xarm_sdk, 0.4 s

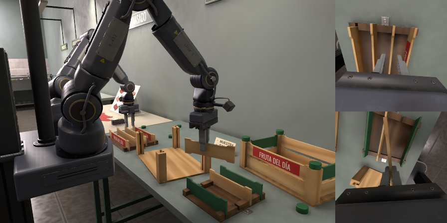R 402 -346 161, 0 0 -100, -92 -38 0, 5. L 436 366 85, 0 0 -100, 100 3 0, 28. Base. Camera -83 -917 433, 51 84 -20, 85 -53 -3
right.set_servo_cartesian([402.1, -346.4, 161.2, -179.9, -0.2, -67.6])
right.set_gripper_position(39)
left.set_servo_cartesian([435.6, 365.6, 84.7, -179.9, 0.0, 91.6])
left.set_gripper_position(218)
base.move(0.0, 0.0, 0.0)

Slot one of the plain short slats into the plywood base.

right.set_servo_cartesian([399.4, -272.8, 179.2, -179.9, 0.0, -34.3])
right.set_gripper_position(0)
left.set_servo_cartesian([436.0, 365.5, 84.6, -179.9, -0.1, 91.6])
base.move(0.0, 0.2, 0.0)
